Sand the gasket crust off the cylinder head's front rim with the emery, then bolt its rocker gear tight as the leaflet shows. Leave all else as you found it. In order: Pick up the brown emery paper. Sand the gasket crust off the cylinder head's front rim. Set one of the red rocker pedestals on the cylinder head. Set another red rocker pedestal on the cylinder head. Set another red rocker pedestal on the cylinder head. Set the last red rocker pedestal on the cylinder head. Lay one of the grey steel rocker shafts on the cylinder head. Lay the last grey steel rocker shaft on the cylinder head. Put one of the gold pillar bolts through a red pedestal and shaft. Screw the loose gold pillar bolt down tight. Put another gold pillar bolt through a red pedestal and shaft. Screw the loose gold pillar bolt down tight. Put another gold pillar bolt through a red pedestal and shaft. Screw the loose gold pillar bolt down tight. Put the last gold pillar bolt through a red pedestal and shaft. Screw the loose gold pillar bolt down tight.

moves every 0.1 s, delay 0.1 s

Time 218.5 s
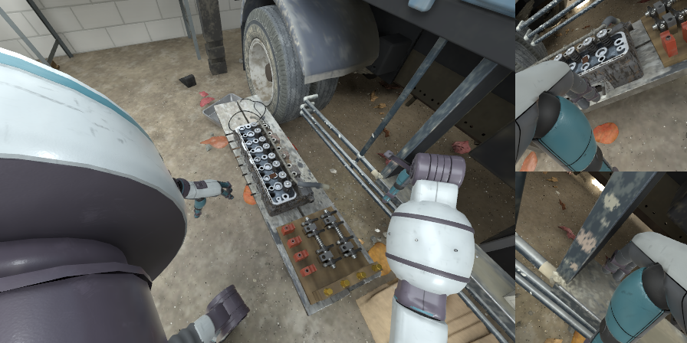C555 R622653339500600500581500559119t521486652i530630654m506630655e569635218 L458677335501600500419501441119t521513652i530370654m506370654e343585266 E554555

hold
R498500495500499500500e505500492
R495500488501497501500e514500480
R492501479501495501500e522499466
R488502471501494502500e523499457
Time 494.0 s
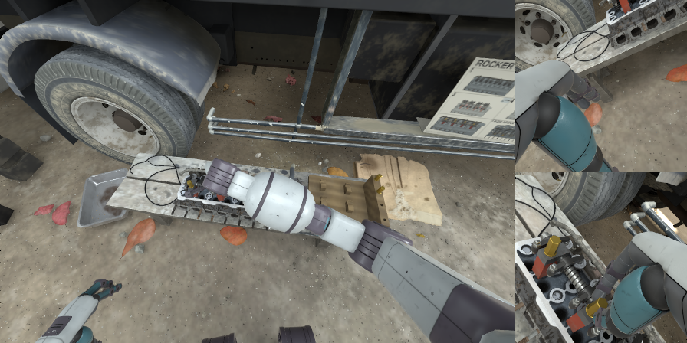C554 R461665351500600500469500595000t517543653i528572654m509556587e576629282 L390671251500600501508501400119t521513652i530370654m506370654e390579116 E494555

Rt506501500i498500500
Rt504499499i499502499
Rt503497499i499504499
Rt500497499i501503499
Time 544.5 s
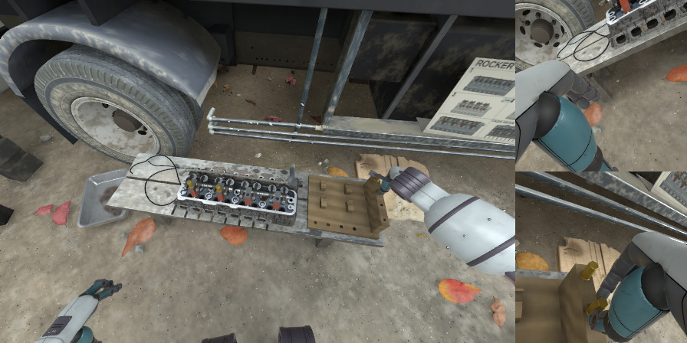C554 R630679353504600504566494575008t522538653i523579654m509554593e650599225 L390671251500600501508501400119t521513652i530370654m506370654e390579116 E494555

Rt504535486i506467486m500499496
Rt500501500i500501500m500500501
Rt502514495i502488496m500500499
Rt504528489i505474489m500500497
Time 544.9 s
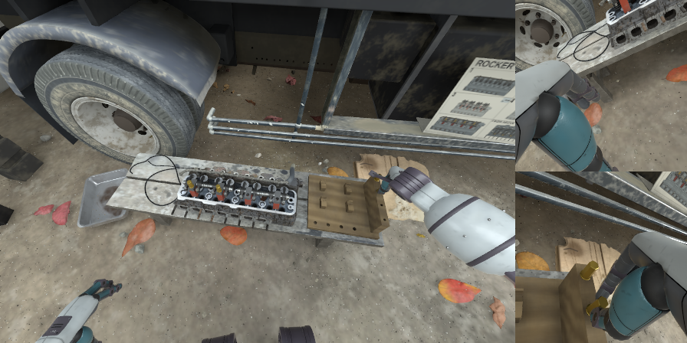C554 R630679353504600504566494575000t521544652i524574653m509554590e650599224 L390671251500600501508501400119t521513652i530370654m506370654e390579116 E494555

Rt505534485i506467485
Rm500500496
Rt508533485i500468484m500500496
Ri503468485m500500496
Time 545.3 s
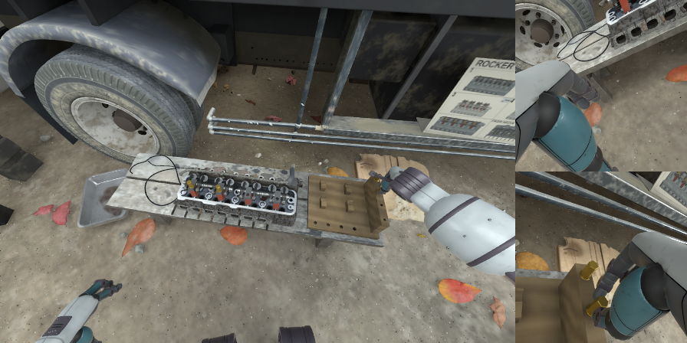C554 R630679353504600504566494575000t518545651i527573653m509554587e650599225 L390671251500600501508501400119t521513652i530370654m506370654e390579116 E494555

Rt510534485m500500496
R500499500
R500493500t510534485m500500497
R500484500
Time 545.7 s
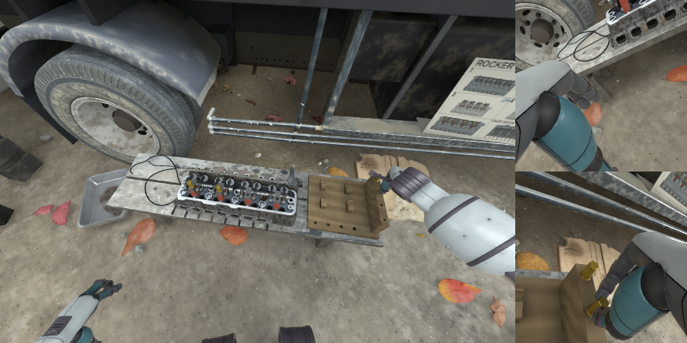C554 R630679353504600504566494575000t518545652i525574654m509554582e650599225 L390671251500600501508501400119t521513652i530370654m506370654e390579116 E494555

R500473500t511534485m500501497
R500463500
R500454500e516474503
R499449500e518470505
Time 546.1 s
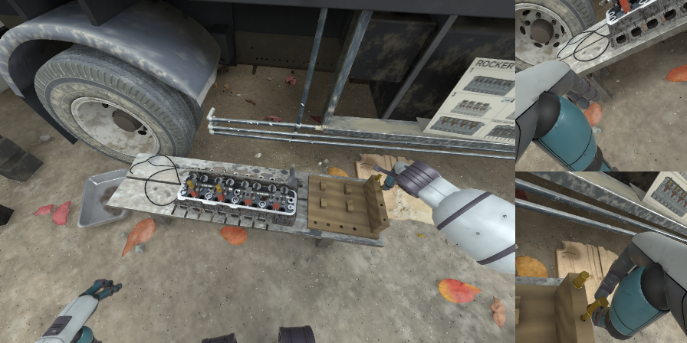C554 R630669353504600504566494575000t520545652i525574654m509555579e653595224 L390671251500600501508501400119t521513652i530370654m506370654e390579116 E494555

R493447500e515473506
R484450499e509481508
R470457499e503493512
R458468497499498501500
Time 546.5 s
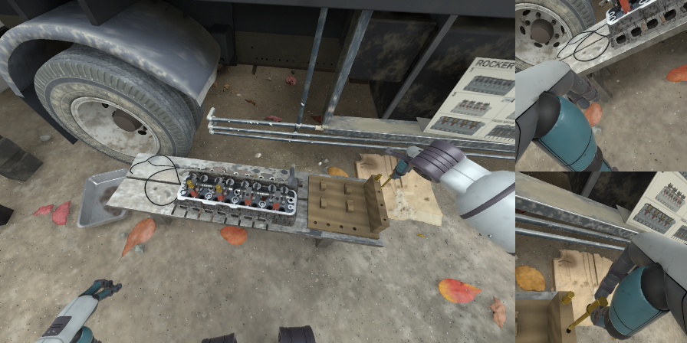C554 R627647353504600504566494575000t521545652i525574654m509555579e659584226 L390671251500600501508501400119t521513652i530370654m506370654e390579116 E494555

R450482497499494501500
R447491497500489500500
R444498496500486500500t510534484m500501500
R444500496499486500500e487517515
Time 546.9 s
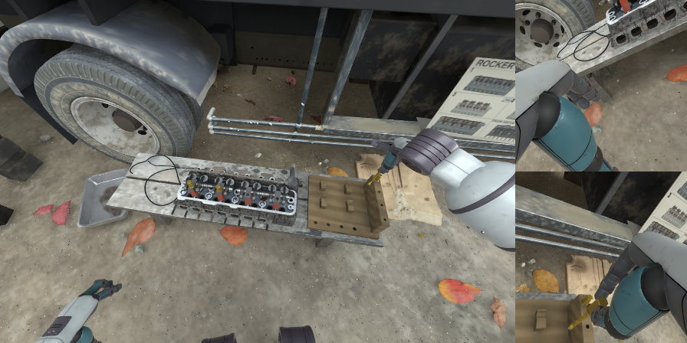C554 R608638352504600505560494580000t521545652i525574654m509555579e656588232 L390671251500600501508501400119t521513652i530370654m506370654e390579116 E494555

R444501496499486500500e486518516
R445500497500486501500e484519516
R444501496500486501500e482521516
R445500496500486501500e480521517
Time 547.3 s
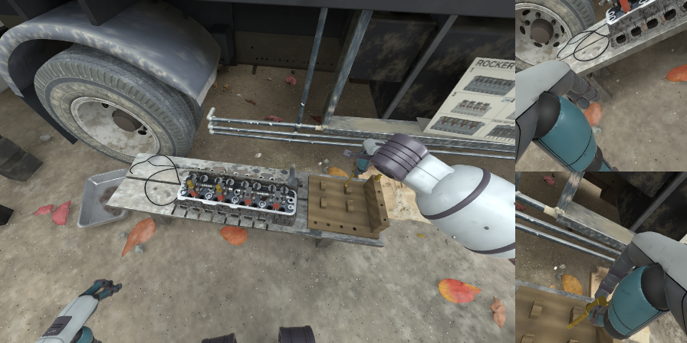C554 R585638350503600505542494590000t523545652i525574654m509556579e650596238 L390671251500600501508501400119t521513652i530370654m506370654e390579116 E494555

R445501496499486501500e479521518
R445501496499487501500e477521519
R445500496500487501500e476520519
R445500496500486501500e475520519
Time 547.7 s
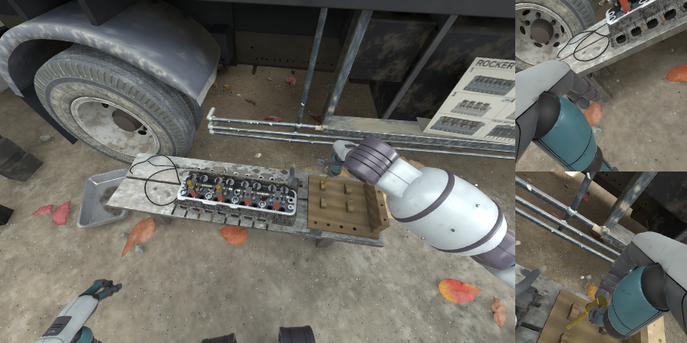C554 R561638349502600505524495597000t524545652i525574654m509556579e641605247 L390671251500600501508501400119t521513652i530370654m506370654e390579116 E494555

R445500496500486500500e473520520
R445500496500486500500e472518521
R445500496500486501500e471516521
R445501496500486501500e470515522
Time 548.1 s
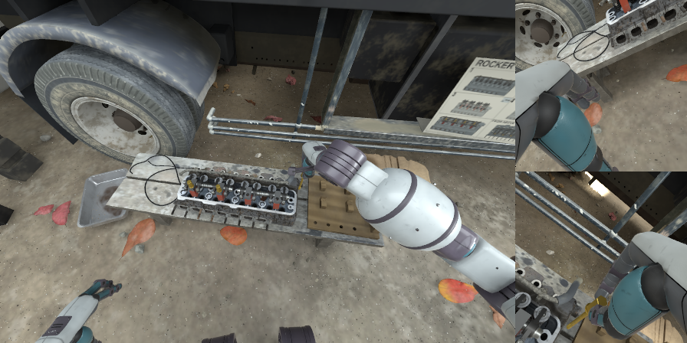C554 R538638348502600505504495600000t524545652i525574654m509556579e630614256 L390671251500600501508501400119t521513652i530370654m506370654e390579116 E494555

R445501497500486501500e469514522
R445500497500486501500e468513522
R445500496499487501500e467511522
R447500496499487501500
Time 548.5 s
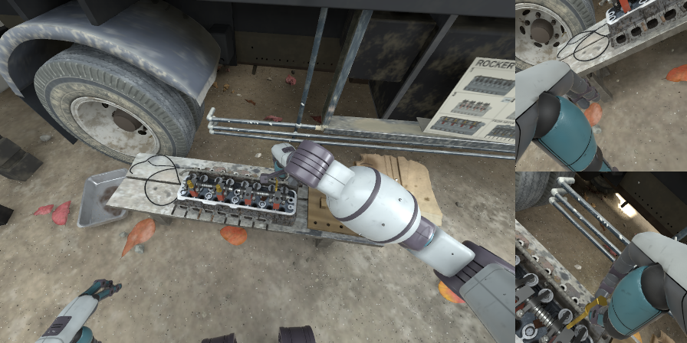C554 R515639347500600505484495599000t524545652i525574654m509556579e617620265 L390671251500600501508501400119t521513652i530370654m506370654e390579116 E494555

R452501497500490501500
R460502497500493501500
R470503497
R480502499
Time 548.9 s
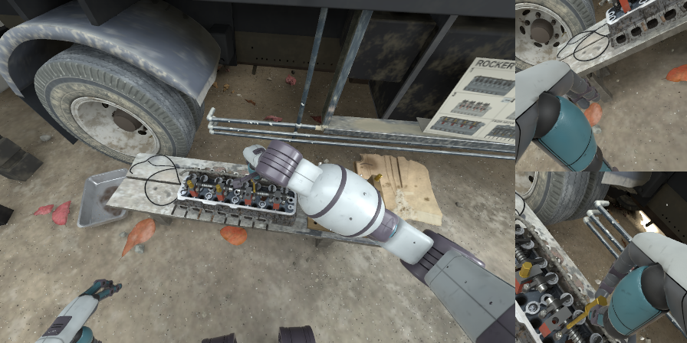C554 R495639346499600504469496595000t524545652i525574654m509556579e603624273 L390671251500600501508501400119t521513652i530370654m506370654e390579116 E494555

R490502499
hold
hold
hold
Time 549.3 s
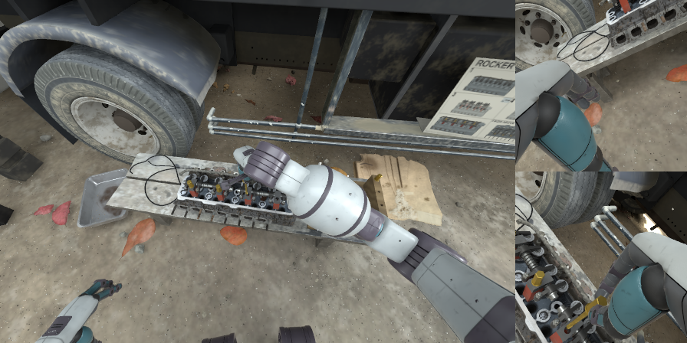C554 R489640345499600504469495595000t524545652i525574654m509556579e598626274 L390671251500600501508501400119t521513652i530370654m506370654e390579116 E494555

hold
Rt505534485
hold
hold
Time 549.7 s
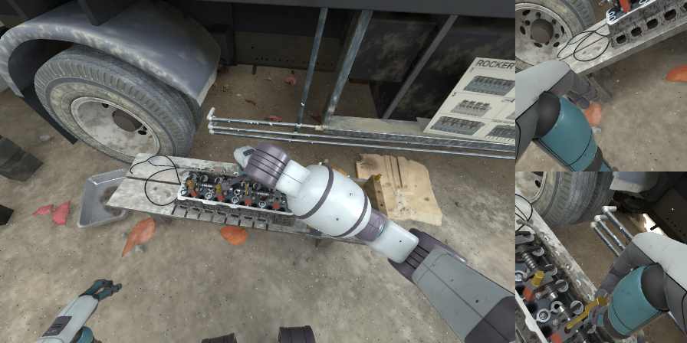C554 R489640345499600505469495595000t524545652i525574654m509556579e599626274 L390671251500600501508501400119t521513652i530370654m506370654e390579116 E494555

hold
R501500500
R503500500
R504502500
R502504500
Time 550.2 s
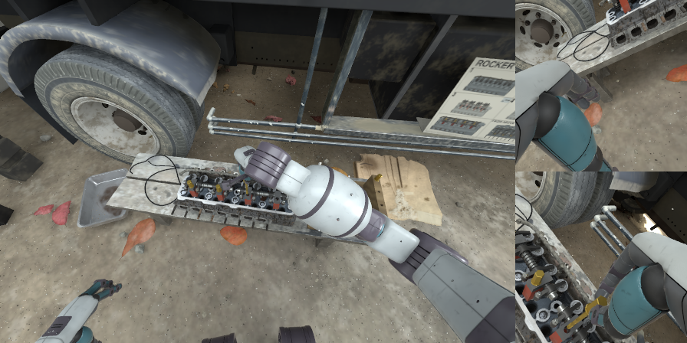C554 R490640345499600505469495595000t523545652i525574654m509556579e599626274 L390671251500600501508501400119t521513652i530370654m506370654e390579116 E494555

R500505500e503499500
R500505500
R500505500
R500506500
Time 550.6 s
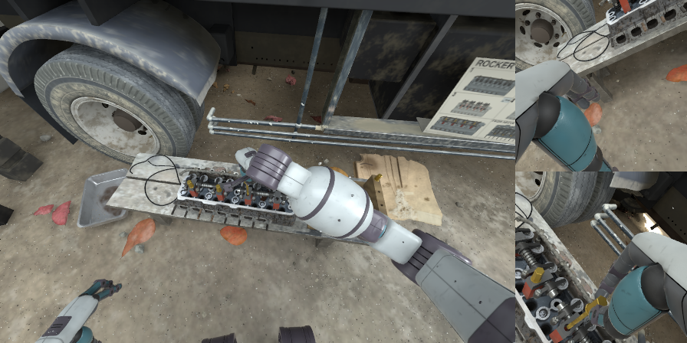C554 R490642345499600505469495595000t523545652i525574654m509556579e600625273 L390671251500600501508501400119t521513652i530370654m506370654e390579116 E494555

R500506500
R501506500
R501506500
R500506500
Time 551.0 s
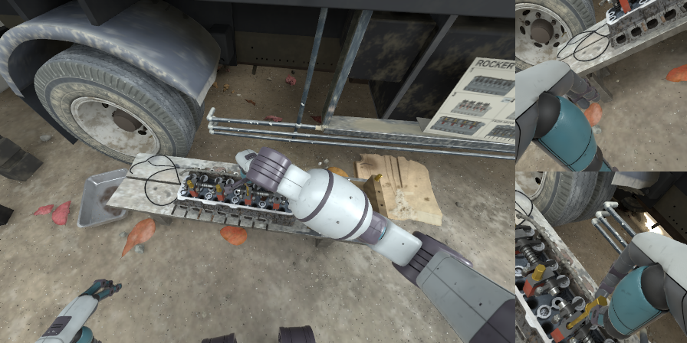C554 R490645345499600505469495595000t523545652i525574654m509556579e601626272 L390671251500600501508501400119t521513652i530370654m506370654e390579116 E494555

R500504500
R500502500
hold
hold
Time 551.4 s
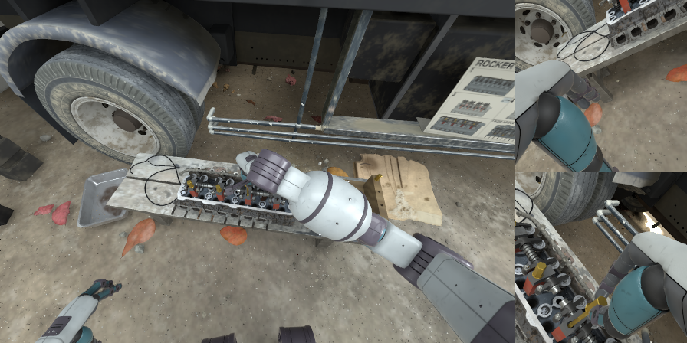C554 R491646345499600505469495595000t523545652i525574654m509556579e601626271 L390671251500600501508501400119t521513652i530370654m506370654e390579116 E494555

hold
R499506498502500499500
R499514497503500499500
R499522497
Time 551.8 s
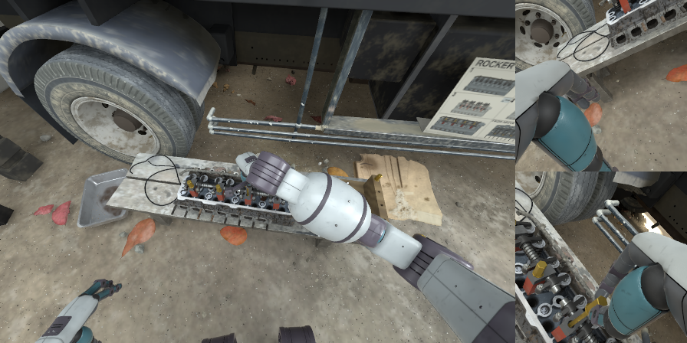C554 R490648345499600506469494595000t523545652i525574654m509556579e601627271 L390671251500600501508501400119t521513652i530370654m506370654e390579116 E494555

R500525499e504503491
R500526500499500500500
R501524501498500500500
R500518501496500500500
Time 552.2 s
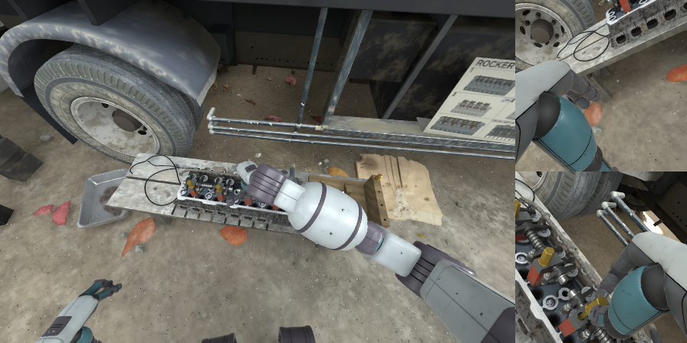C554 R490658345500600506469494595000t523545652i525574654m509556579e601628267 L390671251500600501508501400119t521513652i530370654m506370654e390579116 E494555

R500512501495500499500
R500507501
R500506500
R500504499499500500500
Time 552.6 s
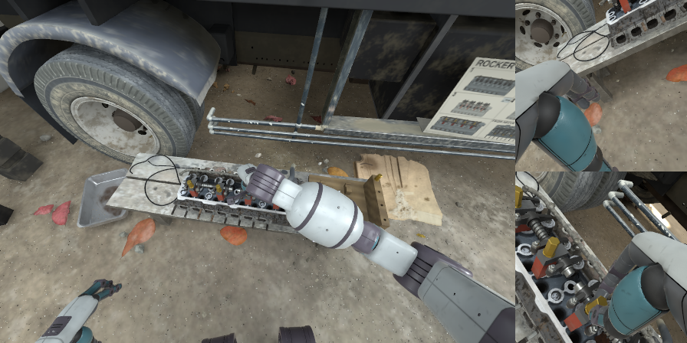C554 R490664345500600501469499595000t523545652i525574654m509556579e600629267 L390671251500600501508501400119t521513652i530370654m506370654e390579116 E494555

hold
hold
Rt501508498i501492498m500500501
Rt500499499i500501499m500500502
Rt500496500i501505500m500500503
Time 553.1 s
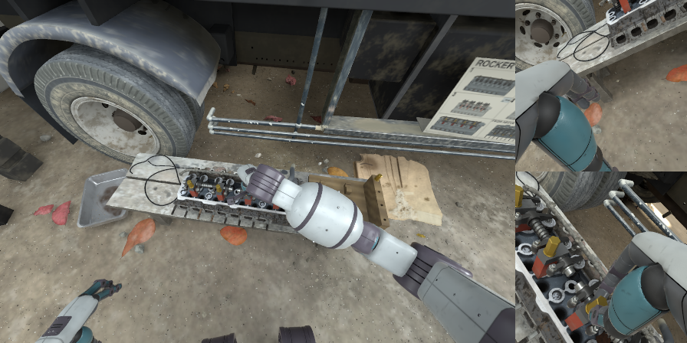C554 R490664345500600501469499595001t523544653i525575654m509556579e600629267 L390671251500600501508501400119t521513652i530370654m506370654e390579116 E494555

Rt497497500i504503500m500500503
Rt491500500i508500500m500500503
Rt487504500i511495500m500500503
Rt488507500i510493500
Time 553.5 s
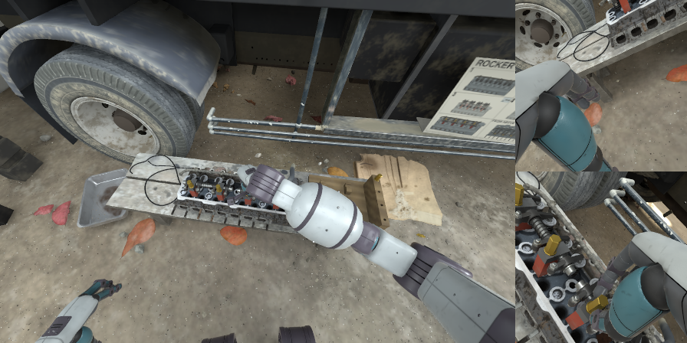C554 R490664345500600500469500595005t518542652i531578654m509556583e600629267 L390671251500600501508501400119t521513652i530370654m506370654e390579116 E494555

Rt495508500i505492500m500500502
Rt502509499i499491498
Rt508510499i495490498m500500502
Rt509506500
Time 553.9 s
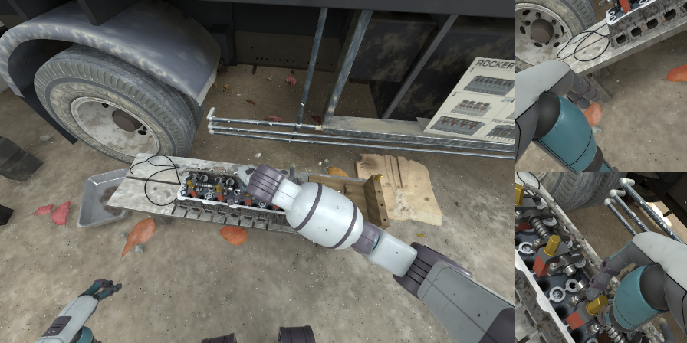C554 R490664345500600500469500595000t511550652i538570654m509556585e600629267 L390671251500600501508501400119t521513652i530370654m506370654e390579116 E494555

Rt508505499i495493498
Rt509505499i496494497
Rt509505498i495494497
Rt510506497i495493496
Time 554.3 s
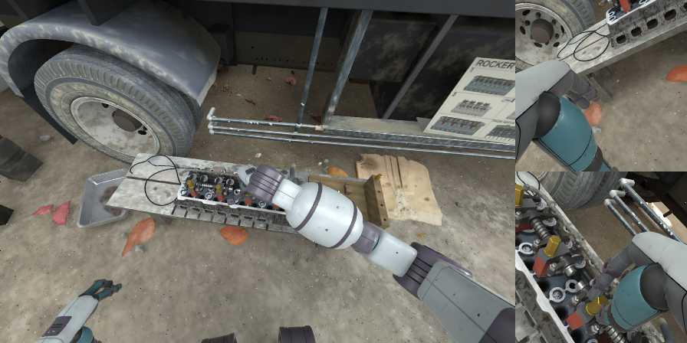C554 R490664345500600500469500595000t513549653i535572655m509556586e600629267 L390671251500600501508501400119t521513652i530370654m506370654e390579116 E494555

Rt511506497i494493496
Rt511507497i494492496m500500501
Rt510508497i494491497
Rt509510497
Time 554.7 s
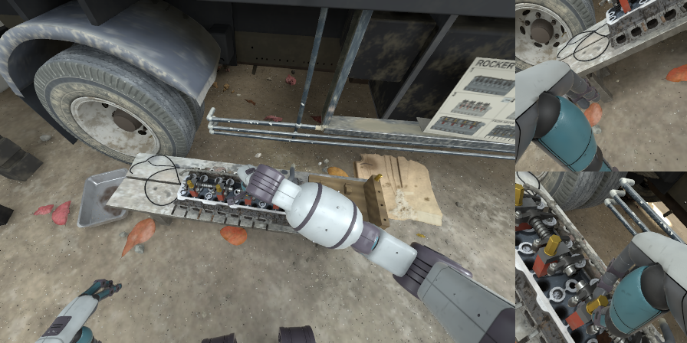C554 R490664345500600500469500595000t520545653i527575654m509556587e600629267 L390671251500600501508501400119t521513652i530370654m506370654e390579116 E494555

Rt505500500i498499500
Rt504498500i500501500
Rt503496499i500503499
Rt499497499
